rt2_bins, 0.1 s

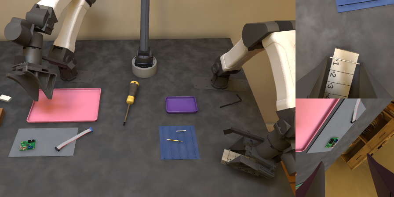R 286 -297 870, 81 6 -59, 30 81 50, 75. L 403 297 786, -10 -35 -93, -96 26 0, 58. Camera 869 85 1497, -69 -6 -72, -8 100 0

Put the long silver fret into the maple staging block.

0 128 128 128 128 128 128 0 128 128 128 128 128 128 38
